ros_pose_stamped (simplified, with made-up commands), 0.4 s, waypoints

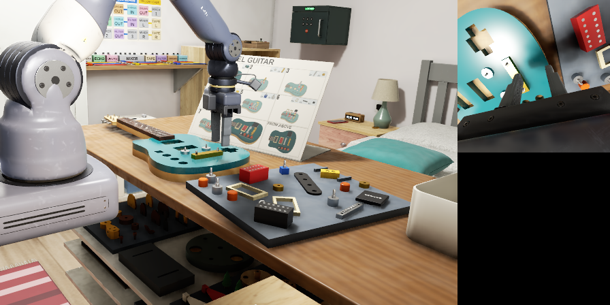R 499 38 94, 1 0 -100, -17 -98 -1, 41. Base. Camera -177 -810 354, 62 74 -26, 78 -63 4
pose: {position: {x: 0.4991, y: 0.0380, z: 0.0940}, orientation: {x: -0.996, y: 0.087, z: -0.005, w: 0.002}}
gripper: {position: 0.0411}
base: {forward: 0.0000, left: 0.0000, turn_left: 0.000}

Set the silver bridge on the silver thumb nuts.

pose: {position: {x: 0.5129, y: -0.0902, z: 0.0978}, orientation: {x: -0.954, y: 0.299, z: -0.001, w: 0.002}}
